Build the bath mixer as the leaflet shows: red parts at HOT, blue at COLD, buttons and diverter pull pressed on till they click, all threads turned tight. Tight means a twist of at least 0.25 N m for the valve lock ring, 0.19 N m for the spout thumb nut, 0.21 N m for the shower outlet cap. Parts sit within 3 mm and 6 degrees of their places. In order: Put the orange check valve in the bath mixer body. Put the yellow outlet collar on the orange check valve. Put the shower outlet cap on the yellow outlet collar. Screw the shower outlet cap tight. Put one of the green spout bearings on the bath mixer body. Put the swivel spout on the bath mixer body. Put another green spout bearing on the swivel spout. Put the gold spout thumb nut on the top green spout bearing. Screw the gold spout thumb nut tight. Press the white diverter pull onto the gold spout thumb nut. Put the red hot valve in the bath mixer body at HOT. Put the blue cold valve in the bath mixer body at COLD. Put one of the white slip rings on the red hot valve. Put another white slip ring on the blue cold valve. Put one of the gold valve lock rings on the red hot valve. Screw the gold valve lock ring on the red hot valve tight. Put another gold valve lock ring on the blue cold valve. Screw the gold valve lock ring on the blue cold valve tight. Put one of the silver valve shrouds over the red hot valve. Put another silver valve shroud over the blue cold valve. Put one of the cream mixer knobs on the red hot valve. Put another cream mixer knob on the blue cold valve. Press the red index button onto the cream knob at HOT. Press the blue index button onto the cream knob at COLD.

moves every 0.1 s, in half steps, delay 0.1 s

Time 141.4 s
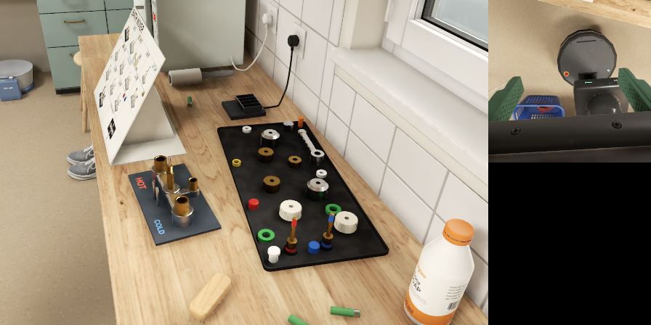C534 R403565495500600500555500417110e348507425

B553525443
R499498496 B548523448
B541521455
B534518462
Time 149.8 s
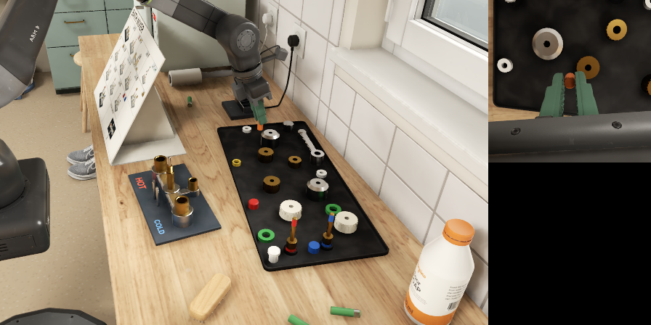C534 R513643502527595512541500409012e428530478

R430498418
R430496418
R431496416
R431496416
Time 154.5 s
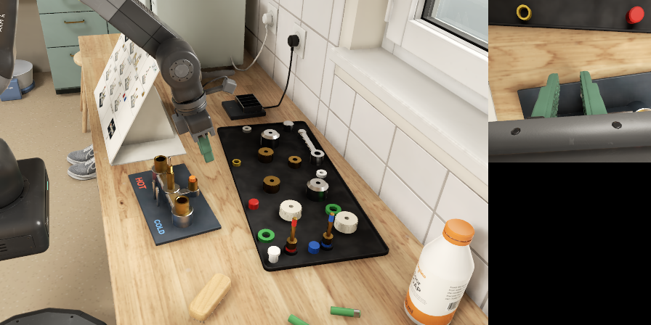C534 R486647471520598507533500406024e414519463

R556518580491514531500
R547526569498512514500
R533532548502508502500
R516532525500504500500
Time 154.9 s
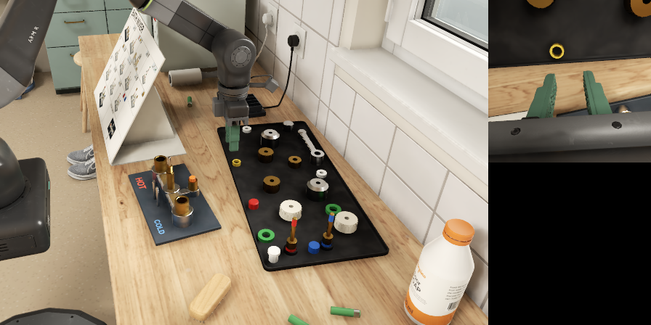C534 R498651488500600500522500403031e430531475

R505526509
R500512502
R498500500502500498500
hold
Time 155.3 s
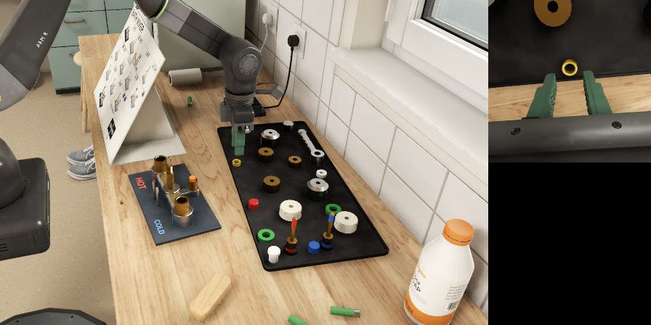C534 R501657492500600499521500402031e434535478

hold
hold
R498516498
R496534497
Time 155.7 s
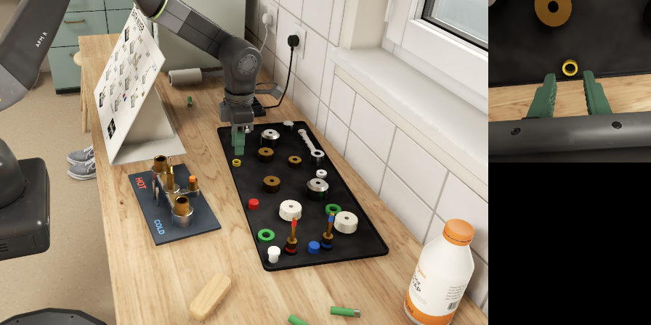C534 R501657492500600500521500402031e434535478

R496542499
R498538500
R498526500
R498516498
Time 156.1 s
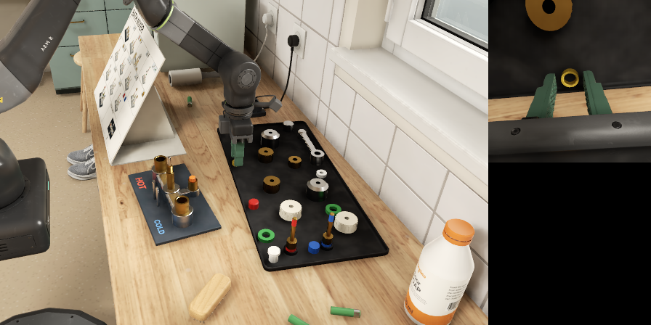C534 R501666492500600500521500402031e438540480

R496506499
hold
hold
R498498498500500500469
hold
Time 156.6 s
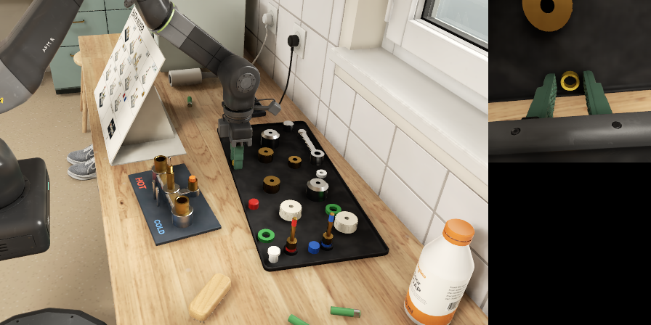C534 R500667492500600500521500402031e438540480

hold
hold
hold
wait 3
R498484500
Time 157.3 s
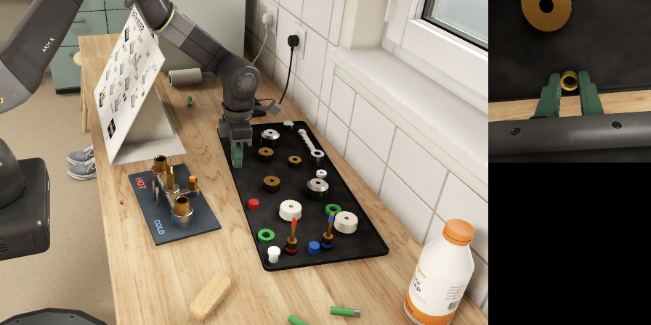C534 R500667492500600500521500402020e438540480

R498466498
R495444493
R488432486
R475430467
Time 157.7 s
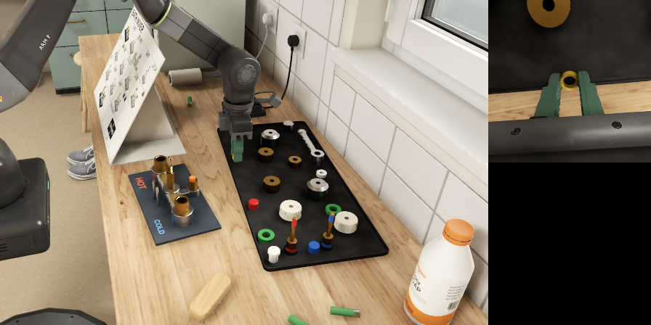C534 R500658491500600500521500402020e433534477

R464440449500498500500
R454462436
R447484428500496500500
R444498424
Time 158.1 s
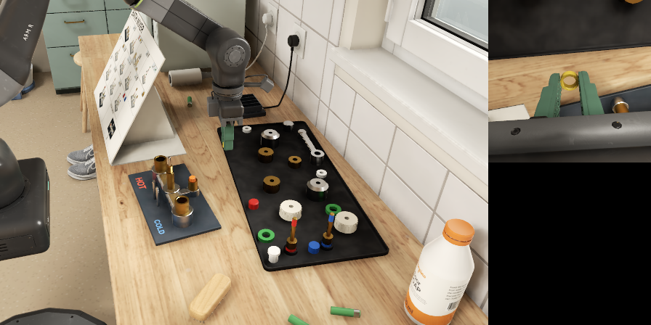C534 R491648479500600501522500402020e423525468

R446504424498496500500
R451506431
R455506440500498502500
R465504456500498502500
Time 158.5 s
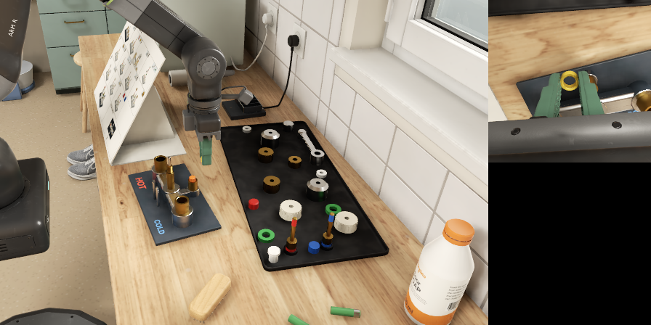C534 R481649464501600500524500403020e418520461

R477502470
R486500484
hold
hold
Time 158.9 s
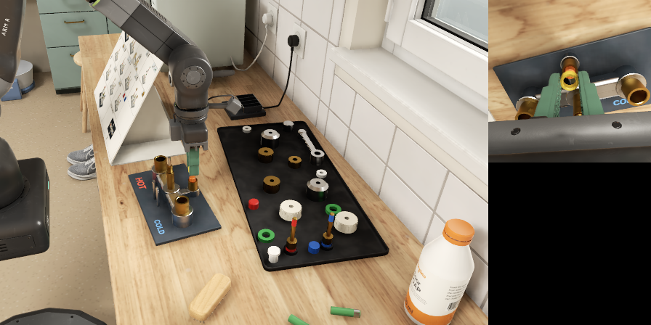C534 R476649458500600500525500403020e417520459

hold
R498506500
R498512500
R496516499
R496516499
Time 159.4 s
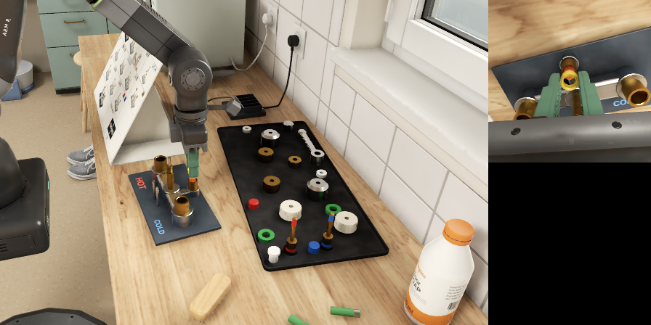C534 R476651458500600500525500403020e418520460

R498514500
R498512500
R498510500
R498510500
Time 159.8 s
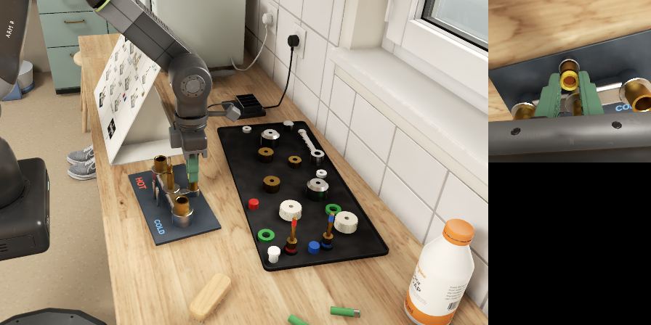C534 R476654458500600500525500403020e421522460

hold
hold
R498500500500500500511
hold
hold
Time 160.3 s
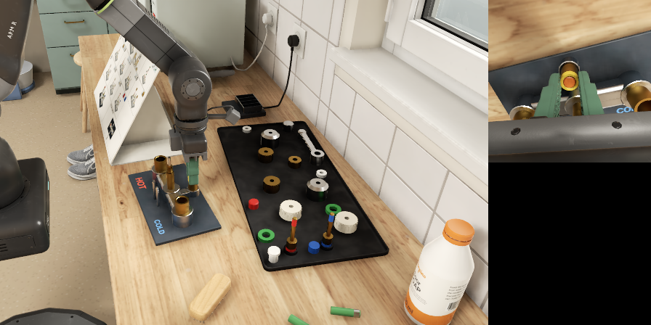C534 R476655458500600500525500403020e421522461

hold
R498496502
R500482502500498498500
R503466507500496498500
